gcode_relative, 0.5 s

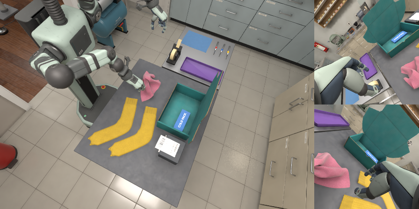R 512 -87 143, 0 12 -99, 99 -12 -1, 25, tips 13 13 105, 13 66 105, 5 36 62, -9 34 56. L 519 189 335, -6 -11 -99, -100 -5 6, 31, tips 13 -8 105, 13 -66 105, 5 -37 63, -9 -34 56. Base. Camera 748 -533 929, -11 43 -89, 94 35 5

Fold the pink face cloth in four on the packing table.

T1 G91 G1 X0.2 Y5.4 Z-16.0 A5.6 B3.7 C-5.1 S13.2
T1 M100 (thumb) 0.5 5.2 -0.3
T1 M100 (index) 0.5 -5.3 -0.2
T1 M100 (middle) -0.3 0.0 0.1
T1 M100 (ring) 0.9 0.0 -0.2
T2 G91 G1 X13.1 Y-51.4 Z-119.3 A-5.5 B3.1 C2.0 S22.8
T2 M100 (thumb) 0.1 -2.2 0.2
T2 M100 (index) 0.0 3.6 -0.2
T2 M100 (middle) -0.5 0.0 0.1
T2 M100 (ring) 0.0 -0.5 -1.2
